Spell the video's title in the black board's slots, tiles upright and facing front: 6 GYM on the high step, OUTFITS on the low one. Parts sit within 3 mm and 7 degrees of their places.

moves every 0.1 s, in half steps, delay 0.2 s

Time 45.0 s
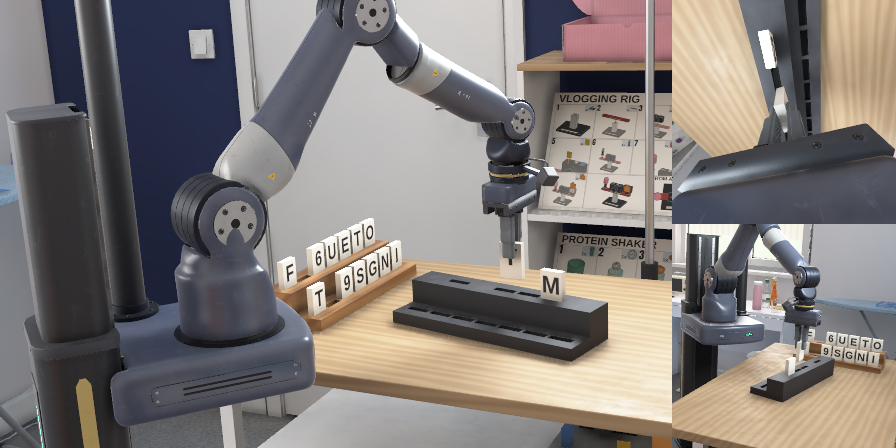C514 R568633698499600500440499420011e508525666

R504504498
hold
hold
hold
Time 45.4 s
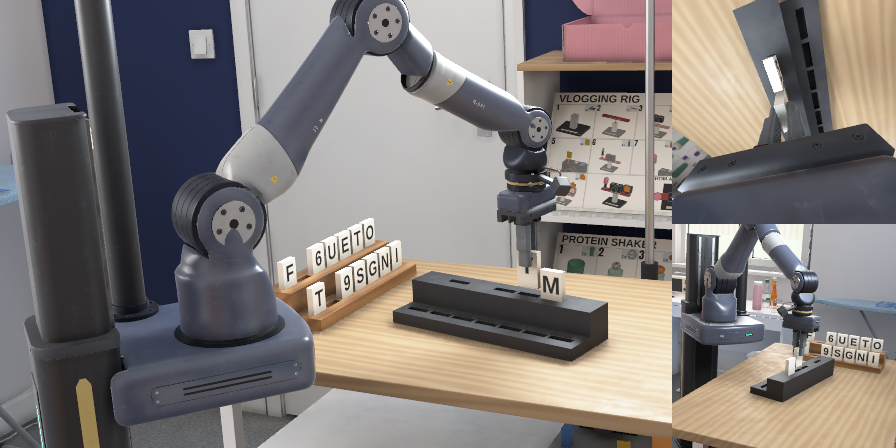C514 R572636696500600500433500426011e511528665

hold
R497498498
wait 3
R497502500
R497506500502502501500
R497508500
R498508499
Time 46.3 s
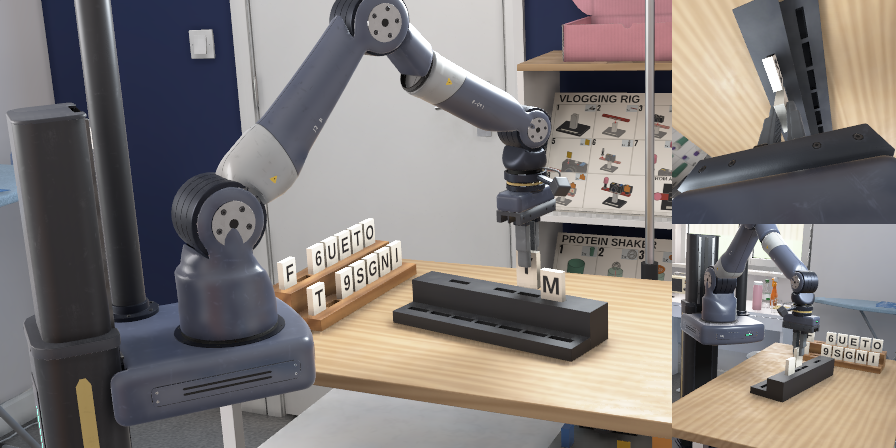C514 R572636697500600500433500426011e511528666

R498510499
R498510499
R498508499
R498508499
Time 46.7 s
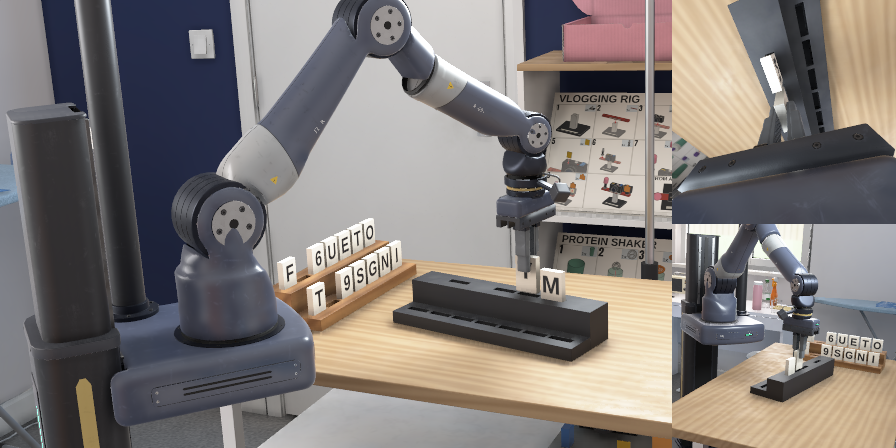C514 R572639697499600500433499426011e512529666

R498508499
R498510499
R497510498
R497510498
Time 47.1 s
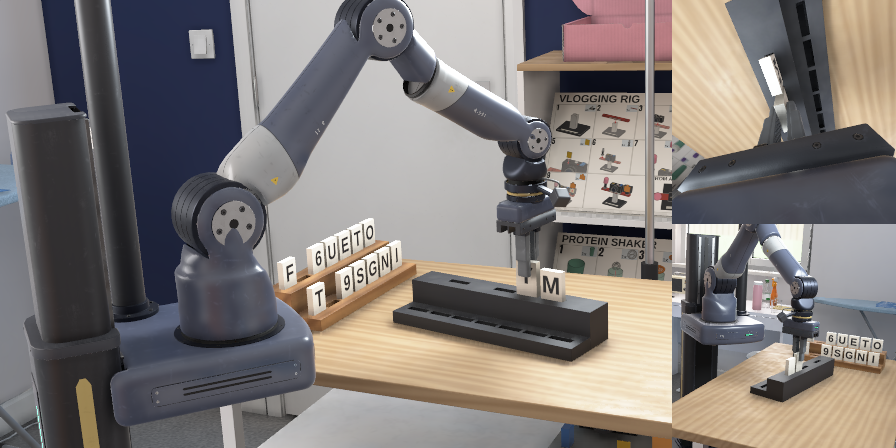C514 R572641697499600500433500426011e513530666

R498506499
hold
hold
R498500499501500498515
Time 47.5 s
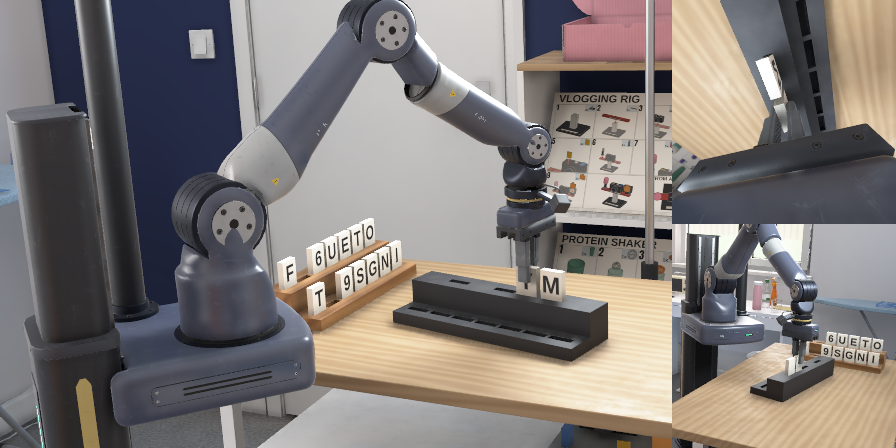C514 R572643697499600500433499426011e514531667

hold
hold
hold
hold
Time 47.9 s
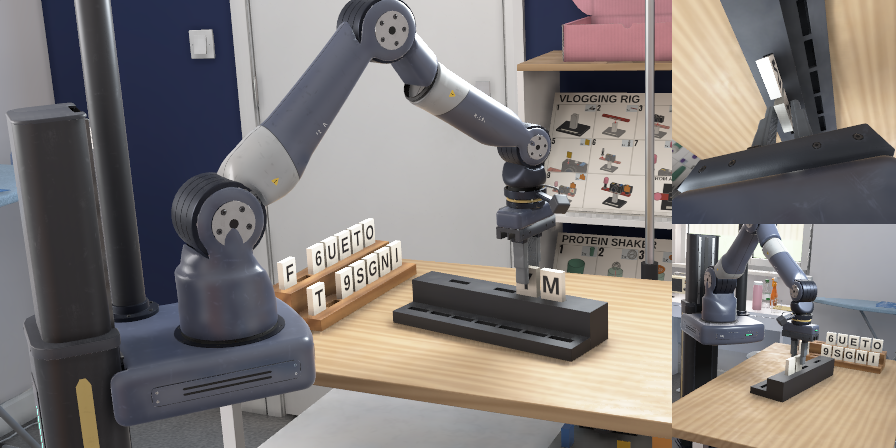C514 R572643697500600500433500426026e514531667

hold
R498486499
R498470499
R497454500500498500500
R492448504500494500500
R479456519500484500500
